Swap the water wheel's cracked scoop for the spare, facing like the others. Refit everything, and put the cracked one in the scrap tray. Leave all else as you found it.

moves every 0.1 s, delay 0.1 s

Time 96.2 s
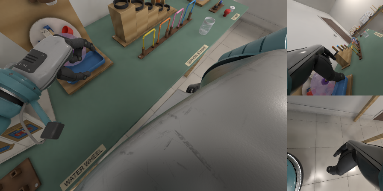C568 R582660308490584447484552584026t515518624i515575626m506544574e616567258 L465554296517579559468560427037t515489625i515417626m507456574e391536205 E455568

R476510487503483507500
R476510487503484507500
R476511487504484507500
R476511487504483507500
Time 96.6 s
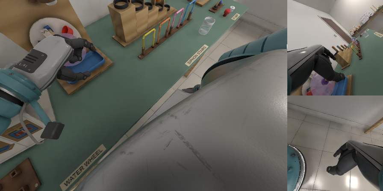C568 R572665302495586449458545579026t515518624i515575626m506544574e616568260 L465554296517579558468560427037t515489625i515417626m507456574e391536205 E455568

R476510487503483507500
R476510487503483507500
R476511487503484507500
R476511487503484507500
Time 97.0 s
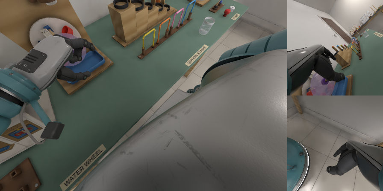C568 R561669296499588452435535567026t515518624i515575626m506544574e615571263 L465554296517579558468560427037t515489625i515417626m507456574e391536205 E455568

R476510487504483507500
R476510487504483507500
R476510487503483506500
R477511487503483506500
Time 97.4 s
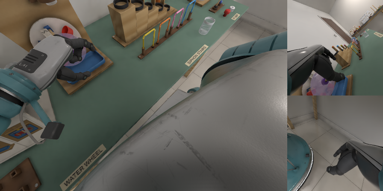C568 R551674291501590457417524550026t515518624i515575626m506544574e612576268 L465554296516579558468560427037t515489625i515417626m507456574e391536205 E455568

R477511487503483507500
R476510487503484507500
R476510486504484507500e487515506
R476511485504483507500e486515504
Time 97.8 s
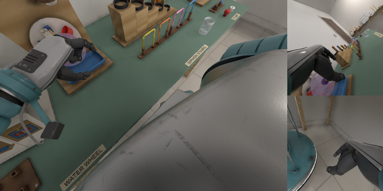C568 R541679285502593463405514528026t515518624i515575626m506544574e608581273 L465554296516579558468560427037t515489625i515417626m507456574e391536205 E455568

R477511483503483507500
R478512481503484506500
R481511480502487505500
R486510479502490504500
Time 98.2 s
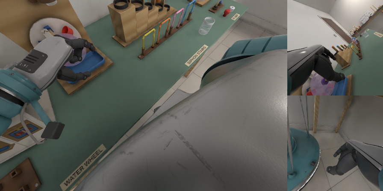C568 R531684278502595468400503504026t515518624i515575626m506544574e602588275 L465554297517579558468560427037t515489625i515417626m507456574e391536205 E455568

R493510477501494503500
R497509476
R500510477
R500511480500500500500
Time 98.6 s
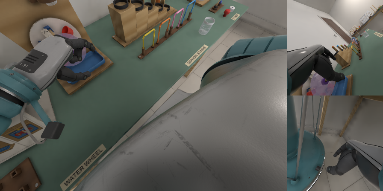C568 R528688268501595469400500497026t515518624i515575626m506544574e598591272 L465554297517579558468560427037t515489625i515417626m507456574e391536205 E455568

R501512486
R500512492
R500512494
R500512495
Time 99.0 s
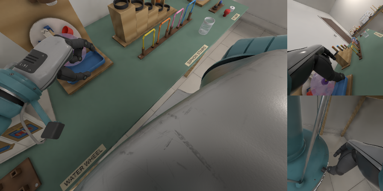C568 R528694263501595469400500497026t515518624i515575626m506544574e595593269 L465554297517579558468560427037t515489625i515417626m507456574e391536205 E455568

R500513497
R500513497
R500513497
R501513497
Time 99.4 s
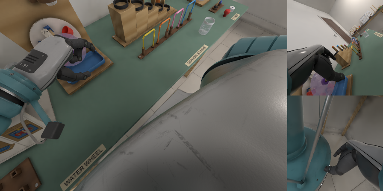C568 R528699261501595469400500497026t515518624i515575626m506544574e591596268 L465554297517579558468560427037t515489625i515417626m507456574e391536205 E455568

R501513497
R500513497
R500513497
R501513496
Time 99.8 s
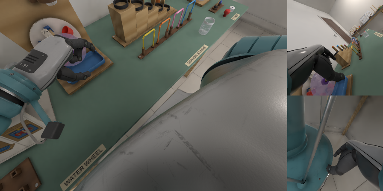C568 R528705259501595469400500497026t515518624i515575626m506544574e587599267 L465554297517579558468560427037t515489625i515417626m507456574e391536205 E455568

R500513497
R500512497
R500507498
hold
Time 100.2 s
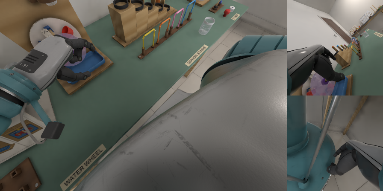C568 R528710258501595469400500497026t515518624i515575626m506544574e581602265 L465554297517579558468560427037t515489625i515417626m507456574e391536205 E455568

R500500500
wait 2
R502500502500501500500
R504501505500502500500
R505501506500502500500
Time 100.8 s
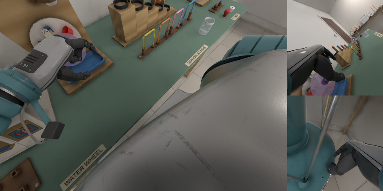C568 R529711259501595469400500498026t515518624i515575626m506544574e580602265 L465554297517579558468560427037t515489625i515417626m507456574e391536205 E455568

R504501505500502500500
R504503504
R502504502
hold
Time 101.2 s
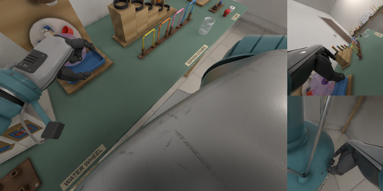C568 R531711261500595469400500500026t515518624i515575626m506544574e580602265 L465554297517579558468560427037t515489625i515417626m507456574e391536205 E455568

hold
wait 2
R500501500 L500501500
R500502500 L500502500
hold
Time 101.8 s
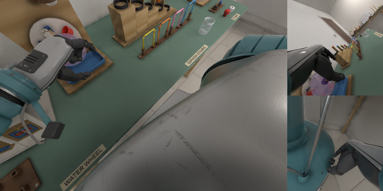C568 R531712261500595469400500500026t515518624i515575626m506544574e579602265 L465554297517579559468560427037t515489625i515417626m507456574e391536205 E455568

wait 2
R499500500t500505500i500495500
Ri500494500
R499501500t500505500i500494500
Rt500505500i500494500
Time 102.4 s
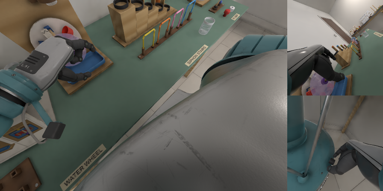C568 R530712261500595469400500500023t515521625i515573626m506544574e579602265 L465555297517579558468560427037t515489625i515417626m507456574e391536205 E455568

Rt500504500i500494500
Rt500504500i500494500
Rt500505500i500494500
Ri500493500
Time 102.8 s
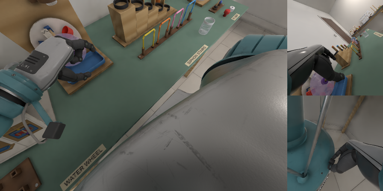C568 R530713261500595469400500500013t516527625i515565626m506544574e578603265 L465555297517579558468560427037t515489625i515417626m507456574e391536205 E455568

Rt500505500i501493500
Rt500501499i501497499
Rt500506498i501494497m500500498
R500500500t500507498i501493497m500500497
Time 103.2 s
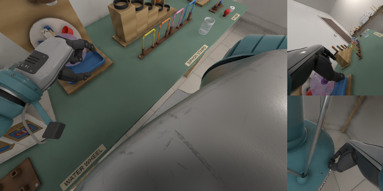C568 R530712261500595469400500500008t516529625i516560626m506544574e578603265 L465555297517579558468560427037t515489625i515417626m507456574e391536205 E455568

Rt500508498m500500497
Rm500500497
Rm500500497
Rt501507498m500500497
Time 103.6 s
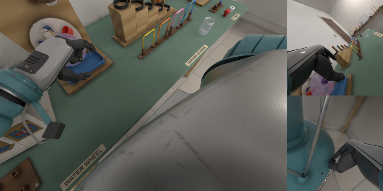C568 R530712261500595469400500500007t515530624i516559625m506544571e578603265 L465555297517579558468560427037t515489625i515417626m507456574e391536205 E455568

hold
Rm500500497
hold
R500499500
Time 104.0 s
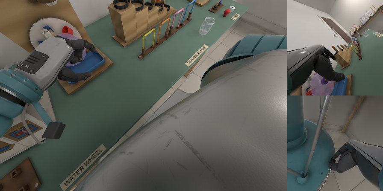C568 R530712261500595469400500500007t515530624i516560625m506544567e578603265 L465555297517579558468560427037t515489625i515417626m507456574e391536205 E455568

Rm500501498
R500499500
R500498500
hold
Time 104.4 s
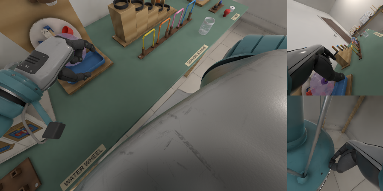C568 R530712261500595469400500500007t515530624i516560625m506545565e579602265 L465555297517579558468560427037t515489625i515417626m507456574e391536205 E455568

R500499500
R500499500
Rt502507499
hold
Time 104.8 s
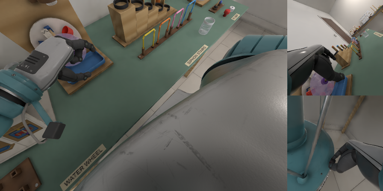C568 R530711261500595469400500500007t515530624i516560625m506545565e580602265 L465555297517579558468560427037t515489625i515417626m507456574e391536205 E455568

hold
R500494502
R500488504
R500486505
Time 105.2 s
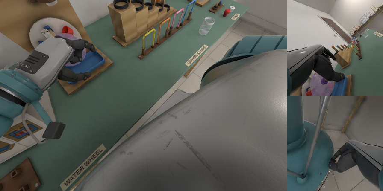C568 R530710261500595469400500500007t516530624i516560625m506545565e581602265 L465555297517579558468560427037t515489625i515417626m507456574e391536205 E455568

R500486506
R501486505
R503485506501500500500
R508483509503499501500
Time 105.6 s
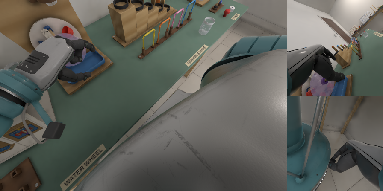C568 R530704264500595469400500500007t516530624i516560625m506545565e588598267 L465555297517579559468560427037t515489625i515417626m507456574e391536205 E455568

R512480513505498502500
R519477517508498503500e529480506
R524475520510497503500e531476505
R525474521510497503500
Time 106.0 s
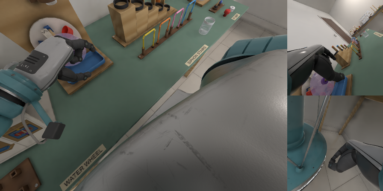C568 R537694270498598479400498497007t516530624i516560625m506545565e598591269 L465554296517579558468560427037t515489625i515417626m507456574e391536205 E455568

R525473522510497504500
R526474522511497504500
R527474521511497503500
R527474521511496503500
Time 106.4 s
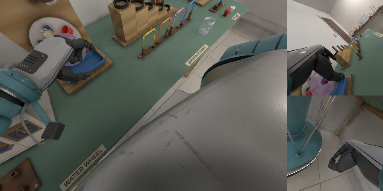C568 R548682280494600494401493491007t516530624i516560625m506545565e610580269 L465554296517579559468560427037t515489625i515417626m507456574e391536205 E455568

R527474522511496503500
R526475522511497504500
R526475522511497504500
R527474521511497503500
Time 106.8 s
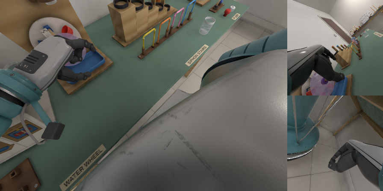C568 R559671290489599509402490485007t516530624i516560625m506545565e616569263 L465554296517579559468560427037t515489625i515417626m507456574e391536205 E455568

R527474521511497503500
R527475522511497503500
R527475522511497503500e503487487
R527476521511497503500e501490490
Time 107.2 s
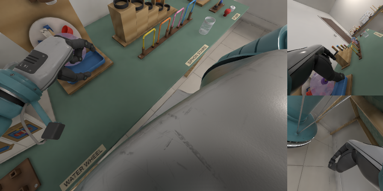C568 R570659300484596524403489478007t516530624i516560625m506545565e618561256 L465554296517579559468560427037t515489625i515417626m507456574e391536205 E455568

R524477520510497503500e498495486
R519483515508498503500e494504486
R513489510506499502500e493507487
R506495505e496504493
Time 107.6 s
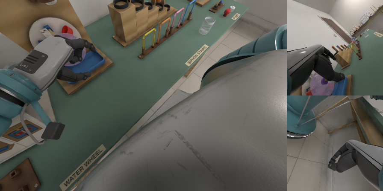C568 R579650307478591535405488473007t516530624i516560625m506545565e618559251 L465554296517579558468560427037t515489625i515417626m507456574e391536205 E455568

Re499501498
hold
R500500500
hold
R500498500e498501496 L500497499
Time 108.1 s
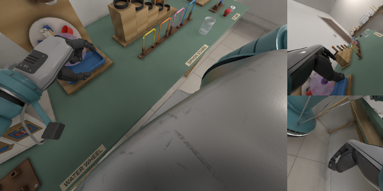C568 R580649308478590537405488472007t516530624i516560625m506545565e617560249 L465554296517579558468560427037t515489625i515417626m507456574e391536205 E455568

R500494500e496503492 L501493499e502501498
R500489500e495501491 L501488499e504501497
R499485501e497497491 L501485500e506496495
R499482501e499493492 L500481500e507489494
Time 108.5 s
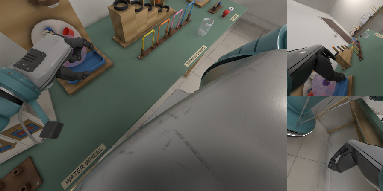C568 R579649309478590537405488472007t516530624i516560625m506545565e614563247 L464554297516579559468560427037t515489625i515417626m507456574e391538205 E455568

R500478500e500489492 L501477499501500500500e507485494
R500474500e501486492 L500474499e506483494
R500475500501500500500e502486493 L500475500e506483495
R500479500e502487495 L500479500e506483495
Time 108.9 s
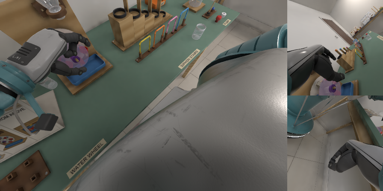C568 R576648313478590537405488472007t516530624i516560625m506545565e611568247 L461553300516579559468561427037t515489625i515417626m507456574e391541206 E455568

R500482500e502488497 L500482500e506484495
R500481500e502487498 L500481500e506483495
R500480500e503486497 L500480500e506482495
R500480500e503486498 L500480500e506482495
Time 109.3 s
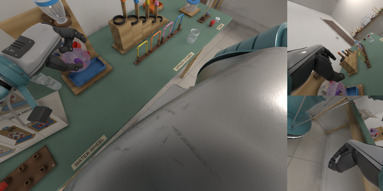C568 R573648316478590538405488472007t516530624i516560625m506545565e609570248 L458552303516579559468561427037t515489625i515417626m507456574e390542207 E455568

R500481500e502487498 L500481500e506483495
R500480500e502486498 L500480500e506481496
R500480500e503485498 L500480500e506481496
R501481500e503485499 L500481500e506482496
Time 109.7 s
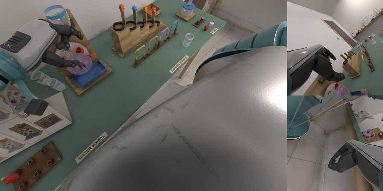C568 R569648319478590538405488472007t516530624i516560625m506545565e607573250 L455553306516579559468561427037t515489625i515417626m507456574e390543208 E455568

R500481500e502485499 L500481500e506482496
R500479500e502484498 L500480500e506480496
R500478499e503483498 L500478500e505479496
R500480500e503484499 L500480500e505481497
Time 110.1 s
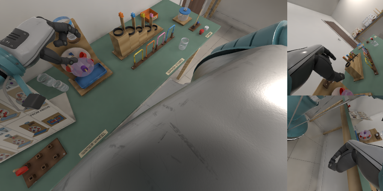C568 R567649322478590538405488472007t516530624i516560625m506545565e605576252 L452553309516579559468561427037t515489625i515417626m507456574e389544209 E455568

R500481500e502485499 L500482500e505482497
R500480500e502485499 L499481501e505481497
R500481500e502485499 L499481500e505482497
R500481500e502485499 L500481500e505482497
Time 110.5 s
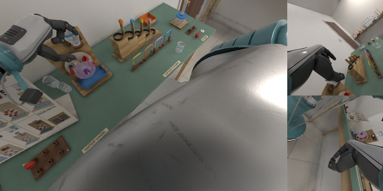C568 R564649325478590538405488472007t516530624i516560625m506545565e604577253 L449553312516579559468561427037t515489625i515417626m507456574e389544210 E455568

R500481500e502484499 L500481500e505482498
R500481500e502484500 L500481500e505482498
R500481500499500500500e502484500 L499481500e505483498
R500480500e501484499 L499480500e505482498
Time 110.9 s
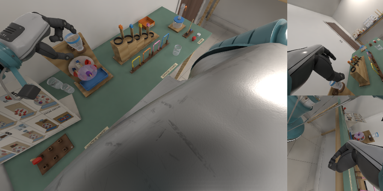C568 R562649327478590538405488472007t516530624i516560625m506545565e602579255 L447554314516579559468561427037t515489625i515417626m507456574e389545211 E455568

R500480500e501483499 L500481500e505482498
R500480500e501482499 L500481500e505483499
R500482500e501483499 L499482501e505485499
R500485500e500485500 L499486501499500500500e505487498
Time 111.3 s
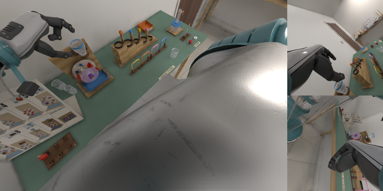C568 R560650329478590537405488472007t516530624i516560625m506545565e601581257 L445554316517579559468561427037t515489625i515417626m507456574e388547212 E455568

R500490500e499489500 L500490500e504492499
R500494500e499495500 L500495500e503499500
Le502503501
R500499500
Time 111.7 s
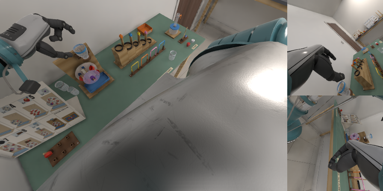C568 R559652330478590537405488472007t516530624i516560625m506545565e599583258 L443557318517580558468560427037t515489625i515417626m507456574e389550213 E455568

hold
hold
L500499500 E505497
E526485
E558467
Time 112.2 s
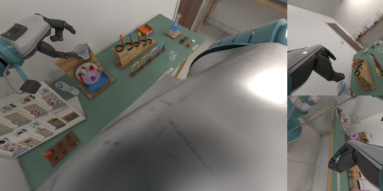C567 R560652329478590537404488474007t516530624i516560625m506545565e600583257 L444557318517579558467560427037t515489625i515417626m507456574e389551214 E456568

E590449
E610438
E612437
E595446
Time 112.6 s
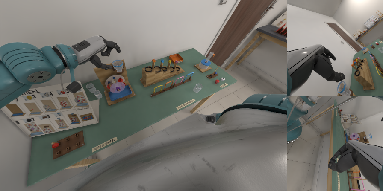C555 R591656297494590543401488512007t516530624i516560625m506545565e601587215 L480560331538579547442560445037t515489625i515417626m507456574e390554255 E478555

E562465
hold
hold
hold
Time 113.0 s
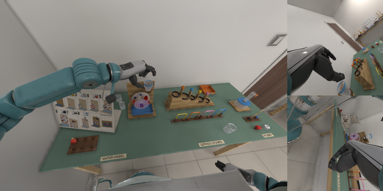C546 R606659269506590543408488538007t516530624i516560625m506545565e593590188 L508563332549579535430560463037t515489625i515417626m507456574e400557283 E494546

hold
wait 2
R492498509499498496500
R483496520498495493500
R474494529499494490500
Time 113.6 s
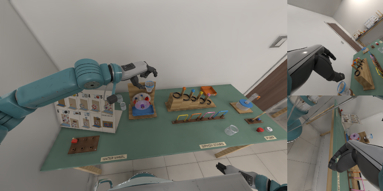C546 R605658270507590542408490537007t516530624i516560625m506545565e593590187 L509563331549579535429560463037t515489625i515417626m507456574e401558284 E494546

R467494535501493487500
R461494537504492485500e493516513
R459495535507493485500e484520513
R459498530510494486500e478518509
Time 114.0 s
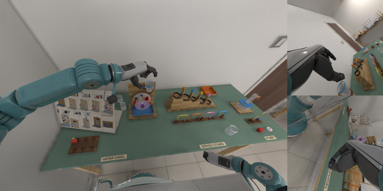C546 R592656284520587545404508527007t516530624i516560625m506545565e593594192 L509563331549580535429560463037t515489625i515417626m507456574e401558284 E494546

R460499526513495488500e482512505
R461500523515495490500e488507503
R461501522516495492500e497504505
R462501521517494496500e503503507
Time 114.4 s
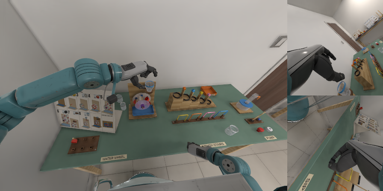C546 R577655296530575559405520523007t516530624i516560625m506545565e585600195 L509563331549579535429560463037t515489625i515417626m507456574e401557284 E494546

R463500521517492500500e504505510
R467500520517492504500
R471501518516491508500
R475504515514491509500
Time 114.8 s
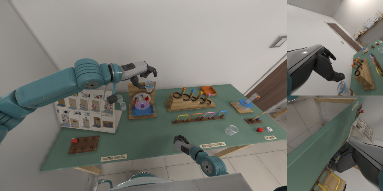C546 R558654307525554580403517518007t516530624i516560625m506545565e587602200 L509563331549579535429560463037t515489625i515417626m507456574e401557284 E494546

R480507513511493508500
R488512509507496505500
R495516505504497502500
R499515502
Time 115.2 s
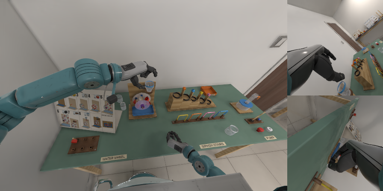C546 R548656313511542590401504510007t516530624i516560625m506545565e601602213 L509563331549580535429560463037t515489625i515417626m507456574e401557284 E494546

R501513501
R500508500
hold
hold
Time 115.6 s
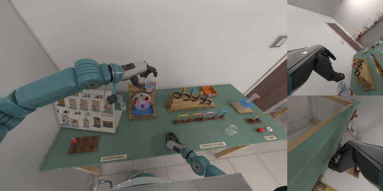C546 R548662314509540591400503509007t516530624i516560625m506545565e604602220 L509563331549580535429560463037t515489625i515417626m507456574e401557284 E494546

hold
R500501500
R500502500
R500503500
R500503500
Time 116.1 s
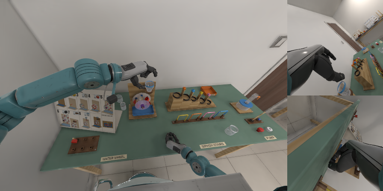C546 R548662314509540591400503509007t516530624i516560625m506545565e604602220 L509563331549579535429560463037t515489625i515417626m507456574e401557284 E494546

R500502500
R500502500
R500502500
R500502500
